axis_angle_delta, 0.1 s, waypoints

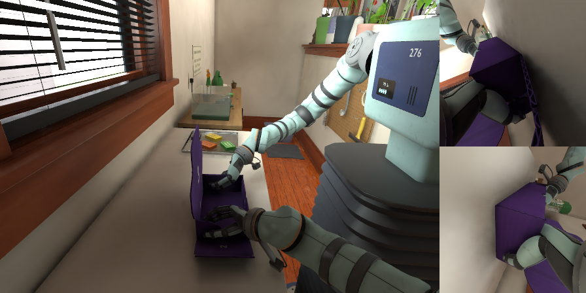R 489 -82 27, 81 0 -58, -1 100 0, 5, tips 12 30 103, 17 47 104, 3 49 104. L 481 108 29, 89 6 -46, -9 99 -5, 22, tips 12 -22 105, 17 -56 105, 4 -57 106. Base. Camera 433 537 424, 6 -92 -40, -100 -8 2

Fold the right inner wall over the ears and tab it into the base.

right position: 0.3 -0.1 -0.4; rotation: 0.09 -0.92 0.38 0.8; gripper: 0.0; thumb: -0.2 1.3 -0.4; index: 0.0 -0.8 -0.3; middle: 0.0 -0.2 -0.1
left position: 0.4 0.3 1.3; rotation: 0.14 -0.99 -0.07 2.0; gripper: 2.3; thumb: 0.0 0.1 0.0; index: 0.0 0.0 0.0; middle: 0.0 0.0 0.0
base: 0.0 0.0 0.0
